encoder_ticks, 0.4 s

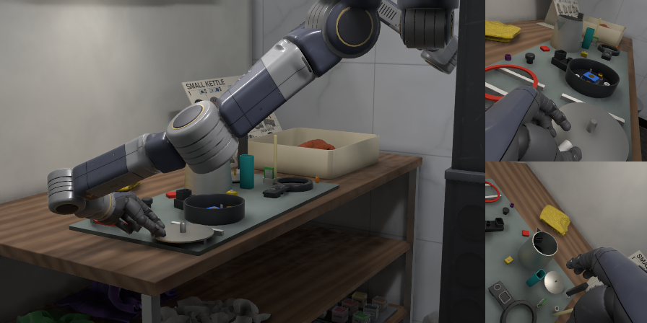R joints 76 78 -58 110 85 -87 6, 439 -298 332, 0 0 -100, 92 39 0, 96, tips 15 -12 123, 21 106 124, 4 106 125, -13 107 122, -28 104 102. L joints 48 55 -81 32 122 -90 -59, 463 246 41, -53 -55 -64, -67 74 -8, 13, tips 15 -27 124, 15 -67 125, 6 -44 74, -10 -40 66, -22 -39 60. Torso joints 674. Base. Camera -445 1311 456, 54 -82 -20, -83 -55 -1
2918,2939,1387,3299,3014,1058,2114,96,15,-12,123,21,106,124,4,106,125,-13,107,122,-28,104,102,2596,2677,1127,2415,3437,1020,1382,13,15,-27,124,15,-67,125,6,-44,74,-10,-40,66,-22,-39,60,674,0,0,2048

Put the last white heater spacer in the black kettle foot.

2918,2939,1387,3299,3014,1058,2114,96,15,-12,123,21,106,124,4,106,125,-13,107,122,-28,104,102,2603,2678,1127,2426,3435,1020,1390,12,15,-27,124,15,-66,125,6,-44,75,-10,-40,67,-21,-39,60,674,0,0,2048
